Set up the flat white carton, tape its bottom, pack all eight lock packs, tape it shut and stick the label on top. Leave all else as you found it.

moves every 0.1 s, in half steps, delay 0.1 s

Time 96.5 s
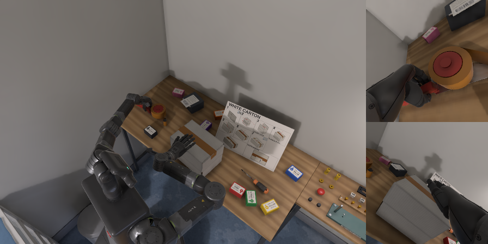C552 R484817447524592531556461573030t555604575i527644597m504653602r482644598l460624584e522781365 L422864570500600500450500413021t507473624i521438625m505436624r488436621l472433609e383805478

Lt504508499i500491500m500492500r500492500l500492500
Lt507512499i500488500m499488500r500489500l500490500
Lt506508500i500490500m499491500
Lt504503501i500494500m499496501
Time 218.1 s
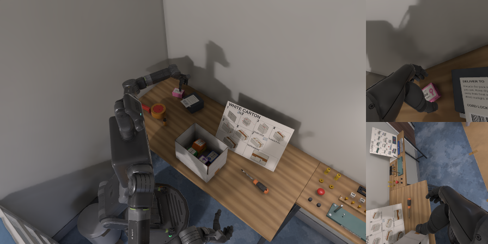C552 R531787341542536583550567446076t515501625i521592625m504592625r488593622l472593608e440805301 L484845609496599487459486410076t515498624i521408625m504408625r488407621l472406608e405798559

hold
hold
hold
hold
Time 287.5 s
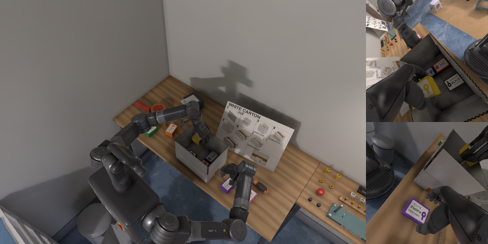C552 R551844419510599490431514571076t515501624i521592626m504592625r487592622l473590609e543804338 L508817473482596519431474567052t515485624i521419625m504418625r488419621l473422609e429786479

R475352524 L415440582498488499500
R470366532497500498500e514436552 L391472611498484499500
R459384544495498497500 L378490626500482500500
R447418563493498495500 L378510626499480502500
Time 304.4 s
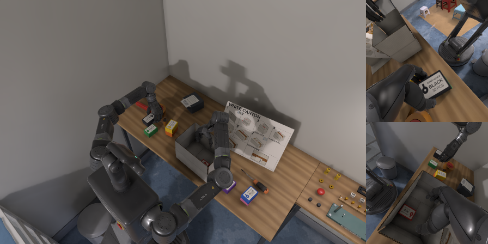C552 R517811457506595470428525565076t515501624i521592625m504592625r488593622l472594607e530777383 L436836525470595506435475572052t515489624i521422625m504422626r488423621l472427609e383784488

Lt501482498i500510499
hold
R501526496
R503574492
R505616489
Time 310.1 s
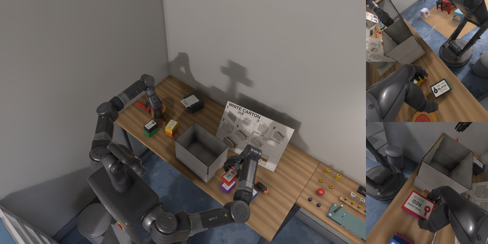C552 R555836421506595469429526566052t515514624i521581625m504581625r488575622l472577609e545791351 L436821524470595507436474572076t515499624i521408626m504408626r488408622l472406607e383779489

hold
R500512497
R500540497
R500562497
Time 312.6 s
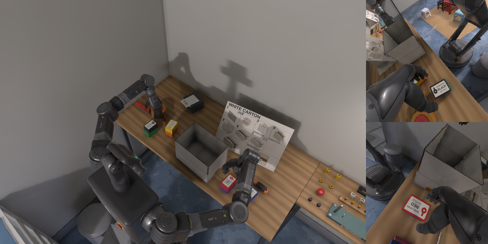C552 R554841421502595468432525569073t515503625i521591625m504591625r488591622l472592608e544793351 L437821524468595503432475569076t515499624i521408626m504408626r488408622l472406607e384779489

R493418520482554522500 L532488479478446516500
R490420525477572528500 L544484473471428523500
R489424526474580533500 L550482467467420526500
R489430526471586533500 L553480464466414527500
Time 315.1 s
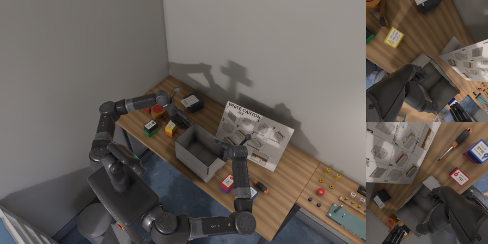C552 R536804447440533573542591493076t515502625i521592625m503592625r488593622l472594607e549788338 L497804486573533440507409459076t515499624i521408626m504408626r488408622l472406607e387778489

hold
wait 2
Li500499500
Lt517493501i500491498m500496500r500499500
Lt545467495i502475492m500485500r499490499l499497499
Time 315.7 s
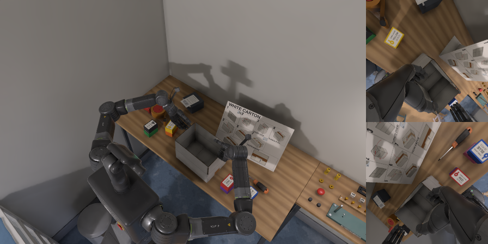C552 R536804447440533573542591493076t515502625i521592625m503592625r488593622l472594607e549788338 L496804486573533440507409459076t515499624i521408626m504408626r488408622l472406607e386778489

Lt555440478i503466485m500461493r498477496l495489494
Lt536423460i504464478m500453485r496460485l492482489
Lt499429456i503475481m501463482r496464482l490478483
Lm501475485r497475483l492481483
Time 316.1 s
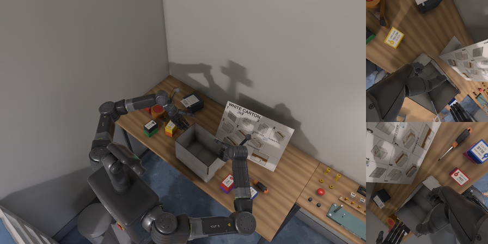C552 R536804447440533573542591493076t515502625i521592625m503592625r488593622l472594607e549788338 L496803486573533440507409459053t576442604i524372611m504378623r485382617l468397603e386778489

Lt483480488i501494494m501476483r499489490
Lt490493496i501496497m500477482r500494494
Lt495497498m499484484r500499499l499496495
Rt501500500i500501500 Lt497498499m499485484
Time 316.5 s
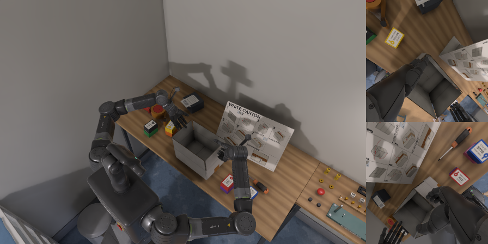C552 R536804447440533573542591493076t515502625i521592625m503592625r488593622l472594607e548788338 L496803486573534440508409458027t557397575i527356597m505355611r482352594l461381590e387778489

Rt519510501i501510498m500505501r500501500 Li500502502m499487484r501504505
Rt547536493i503529490m500522499r499511499l499503499 Li500503503r501506507
Rt555561476i504538482m501544490r497529493l495509495 Li500500499m498488484
Rt533576458i504533480m501549480r496537486l491520487 Lt501500500m499487482r502509511
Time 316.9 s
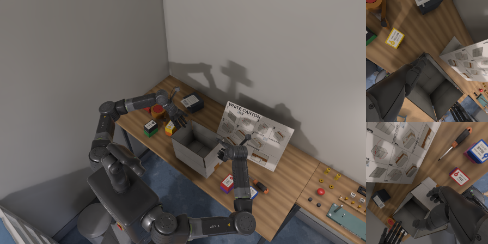C552 R536804447440533573542591493073t550522623i523612620m503607626r487600621l472596606e548788338 L496803486573534440508410458027t556396575i527358599m505350605r481349590l461380589e387778489

Rt494570456i503519485m501532483r496534482l490524481 Lm498487483r502510512
Rt481544470i501509492m500514489r498522484l493518484 Lt499500500
Rt488517488i501507493m500507493r499511490l496510490 Lm497492488r503509511
Rt493505498m500505495r500506494l499502497 Lm497494490r504510511
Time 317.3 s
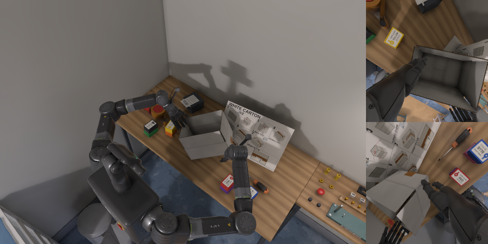C552 R536804447440533573542591493030t563599577i526638602m504648607r483639603l462619590e549788338 L496804486573533440507409459032t556396575i527357597m506343598r480352593l461380589e387778489

Rt496502500l499502497 Lm496494491r505508510
Rt496501501 Lr506509511
Rt498501500 Lm495494490r506509511
Lm495494491
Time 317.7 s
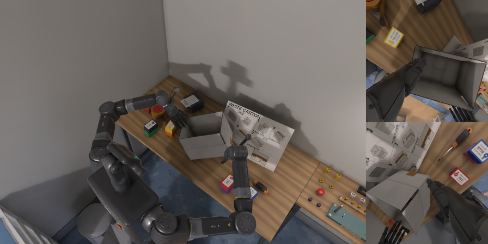C552 R536804447440533573542591493030t556604574i527643597m504653602r483645597l460622586e549788338 L496804486573533440507409459031t555396575i527357596m507344599r480353594l461380589e386778489

Lm494494491r507508509e507520497
Rt501500500 Lr507509509e513540495
Lm493494491r508509509e516552492
Lm493494491r508509510e517554490
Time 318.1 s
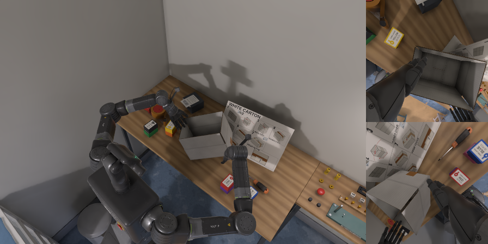C552 R536804447440533573542591493030t557604574i527643597m504653602r483645597l460623585e548788338 L496804486573533440507409459030t555396575i527357596m506346600r480354596l461380589e388784488

Rt499500500 Lm493494492r509511511e521554488
Rt498501500 Lm492494492e523556485
Lm492494492e527556483
Rt499500500 Lr510510510e531556481
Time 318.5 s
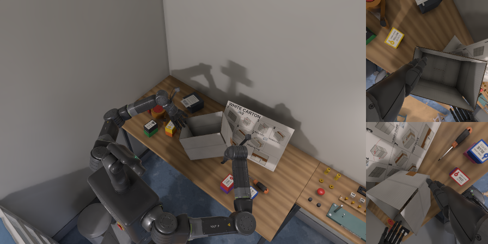C552 R536804447440533573542591493030t557603574i527643597m504653602r483645597l460623585e548788338 L496804486573534440507409458030t555396575i527357596m506346602r480355597l461380588e391792487

Lm491493491r510510509e534556477
Le537552475
Lm490494491r511510509e540552472
Lm490495493r511510509e543548471
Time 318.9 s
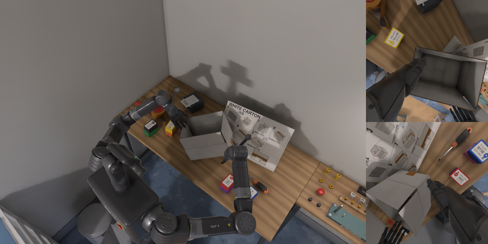C552 R536804447440533573542591493030t556604574i527643597m504653602r483645597l460623585e548787338 L496804486573533440507409459030t555396575i527357596m506347603r481357598l461379588e399804481

L500486497m489493489r511508508
L501472498m489492488
L500462500
Rt499501500 L498458499m488492487r511508507
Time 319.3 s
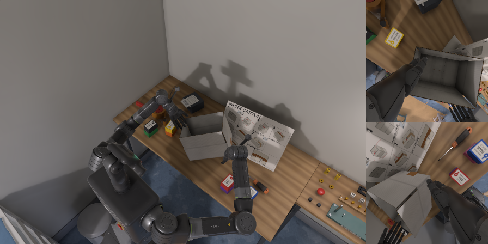C552 R536804447440533573542591493030t556603574i527643597m504653602r483645597l460623585e548788338 L496802486573533440507409459029t555396575i527357596m506347603r481357599l461379588e403807479

L493462500500496497500
L489468502499490494500m488496492r512508508
L478484506498480489500m489493487r512508508
Rt501500500 L466500510498470482500m489497493
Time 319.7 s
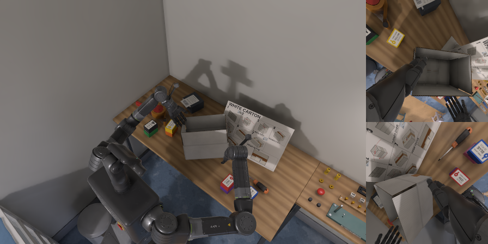C552 R536804447440533573542591493029t555604574i527643597m504653602r483645597l460623585e548788338 L495795487576531442507409460030t555396575i527357596m504347602r483358600l461379588e402805480

L455514515497460476500m490493487r510505505
Rt499500500 L448522517497454473500m490496491r510505504
Rt497501500 L447526519495452472500m490492485r510505504e417570451
L448526517495450472500m490492484l499498497e424572438
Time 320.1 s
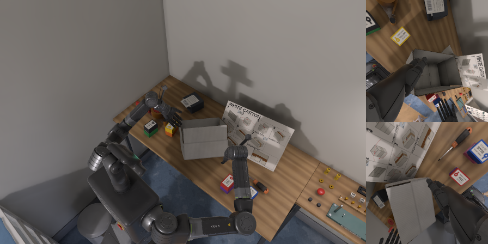C552 R536804447440533573542591493030t557604574i527643597m504653602r483645597l460623585e548788338 L488797490592517464502407463029t555396575i527357596m504349605r483358601l461379588e386817474

Rt499500500 L448526517495450472500m490491482r510503503
Rt501499500 L451530514495450472500m488490482r508503503
L466528510495464479500m487489483r507503503l500498497
L486518502m486490485r506504503
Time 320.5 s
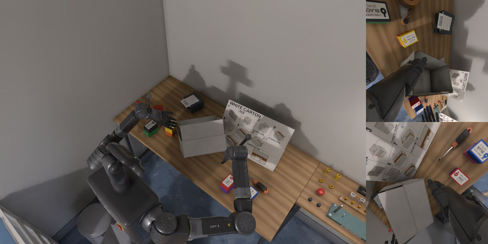C552 R536804447440533573542591493029t555604574i527643597m504653602r483645597l460623585e548788338 L478801495600498495497407464030t555396575i527357596m504346598r488357599l460379588e374828461

Lm501499501r496498498
Lm508503509r492496496
L500498497m509504510r494496497
Lr497498498l500498498
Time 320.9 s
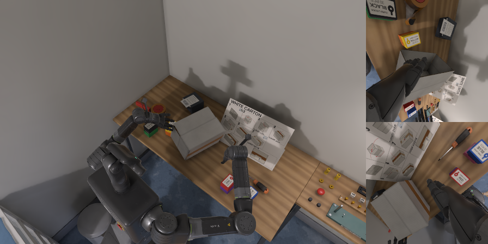C552 R536804447440533573542591493030t555604574i527643597m504653602r483645597l460623585e548788338 L477802496600496499496406465032t555396575i527357596m501342595r486356599l460379588e374829460

Lm502504506r496499499l500498497
L500496497m501503504l500497496
hold
L500496497r499499498l500498498
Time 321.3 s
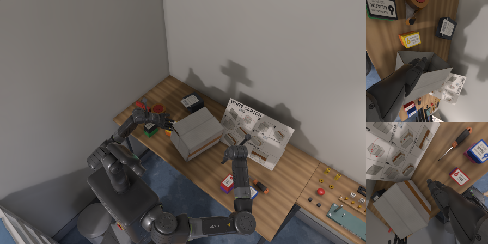C552 R536804447440533573542591493030t555604574i527643597m504653602r483645597l460623585e548788338 L477802496600496499496406466030t555396575i527357596m504346601r483356599l461379587e374829460

Ll500499497
hold
Lr500497495l500500499
L494494501r500496495l500501501
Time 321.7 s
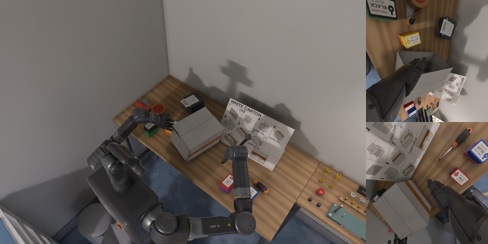C552 R536804447440533573542591493030t555604574i527643597m504653602r483645597l460623585e548788338 L477802496600496499496406466030t555396575i527357596m504347602r482357601l461378587e374829460

L484486506l499498498
L475476511
L470472515
L470470515l500498497
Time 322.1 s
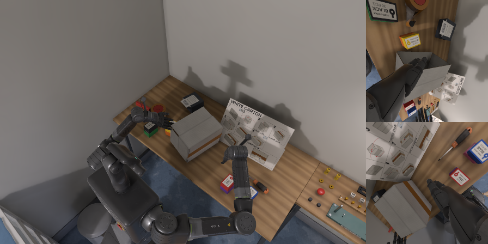C552 R536804447440533573542591493030t555604574i527643597m504653602r483645597l460623585e548788338 L475800497600496499496406466030t555396575i527357596m504347602r482355598l460378587e372828461

L468472517r500501500l500498497
L473476513l500498498
L483486507l500499498
L494492501r500501500l500499498
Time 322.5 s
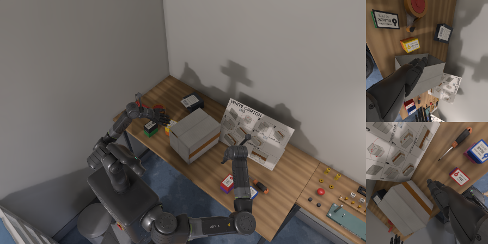C552 R536804447440533573542591493030t555604574i527643597m504653602r483645597l460623585e548788338 L469795501600496499496406466030t555396575i527357596m504347602r483358602l460377585e369824463

Lr500497496l500501500
hold
hold
Lr499496495
hold
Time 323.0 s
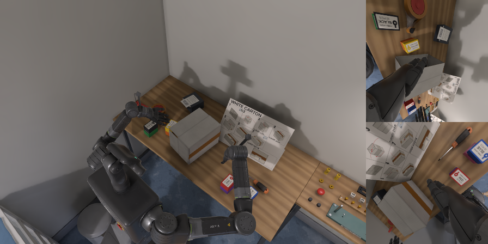C552 R536804447440533573542591493030t555604574i527643597m504653602r483645597l460623585e548788338 L469794501600496499496406466030t555396575i527357596m504347602r483358602l460378585e369824463

L500500497
hold
hold
hold
R512504479510484497500 L491470457495518507500
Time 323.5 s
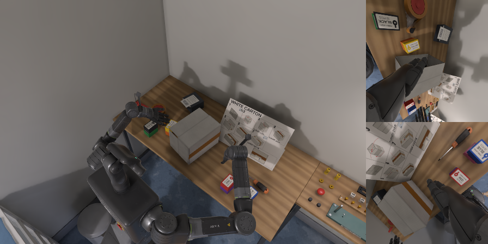C552 R536804447440533573542591493030t555604574i527643597m504653602r483645597l460623585e548788338 L469795501600496499496406466030t555396575i527357596m504347602r483358602l460378585e369824463

R524512463522468494500 L485448415493538513500
R536518450530458492500 L485442384494552518500
R536518450530456492500 L493460372495556521500
R535516451530456492500 L504486370495556524500
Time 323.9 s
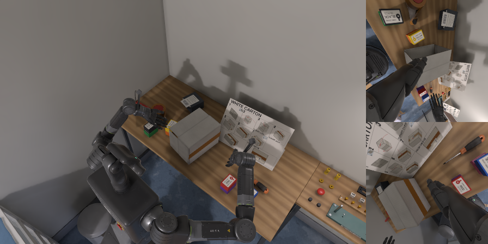C552 R541806439425525561544588518030t555604574i527643597m504653602r483645597l460623585e548792330 L466787481596505471496404471030t555396575i527357596m505347602r482358602l460378585e369816470

R535516454531456491500 L512510373498556523500
R533516454531456491500 L520534379499554522500
R533516454530456489500 L525552383502550518500e554514504
R531516453530456489500 L530566386504544515500
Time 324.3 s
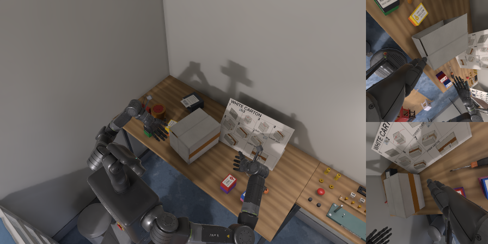C552 R547809430412520544540580544030t555604574i527643597m504653602r483645597l460623585e547796327 L469791460581516443500404473030t555396575i527357596m505347602r482358602l460378585e374814474

R533514454531456491500 L532572390508540513500
R530514455530456492500 L531574394510536510500
R529514457530456492500 L528572392513534507500
R529514457530456489500 L519558384514530500500
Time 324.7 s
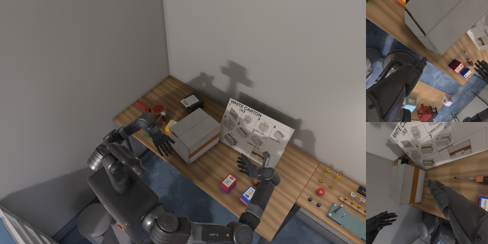C552 R554813420403518518526565572030t555604574i527643597m504653602r483645597l460623585e546799332 L475807435560527424500406467030t555396575i527357596m505347602r482358602l460378585e387821471

R526512457529458491500 L511540382517526497500
R515506472519472494500 L503520421512516497500
L499506467
L498500496501500498500
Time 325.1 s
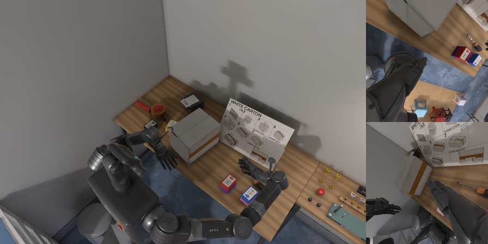C552 R558815413402521502513553584030t555604574i527643597m504653602r483645597l460623585e546797338 L477813419551532420494409460030t555396575i527357596m505347602r482358602l460378585e394824468

R496498499 L496498502
hold
B502499504
L498498499 B508496516
